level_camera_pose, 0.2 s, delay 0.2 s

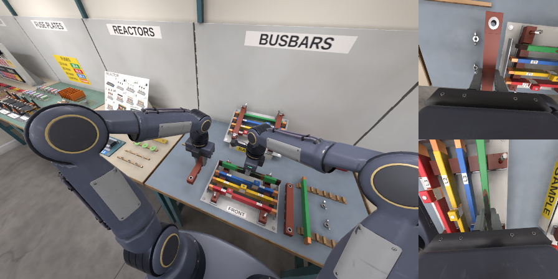R 176 545 359, 0 100 0, 39 0 92, 12. L -37 506 384, 0 100 0, 92 0 -39, 26. Base. Camera 617, 0 69 72, 100 0 0
R544636340500600500539500592012 L491626346500600500592500461026 B500500500

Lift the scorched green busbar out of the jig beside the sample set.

R545626343500600500539500592000 L491626346500600500592500461000
